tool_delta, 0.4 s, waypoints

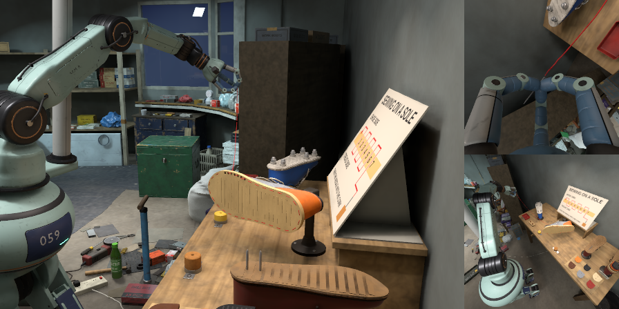R 22 121 1588, 80 59 10, -57 71 42, 0, tips 0 -10 133, 6 3 134, -5 2 135. Base. Camera 505, 0 23 97, 100 0 0

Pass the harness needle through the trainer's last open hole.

R586458496498518559509t500514489i481490482m521489480 B500500500
